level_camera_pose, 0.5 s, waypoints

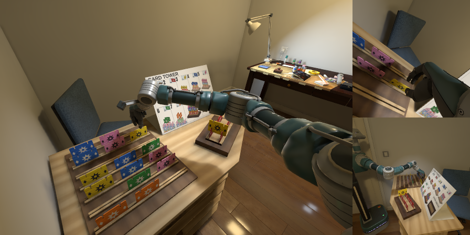R -167 445 594, 1 100 0, -62 1 78, 16, tips 15 31 124, 24 62 125, 6 63 125, -10 41 66, -21 39 59. Base. Camera 544, 1 56 83, 100 -2 0
R458611399501600500438501578016t500500500i500500500m500500500r500500500l500500500 B500500500

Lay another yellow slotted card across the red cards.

R457612399500600500436500577016r500500499
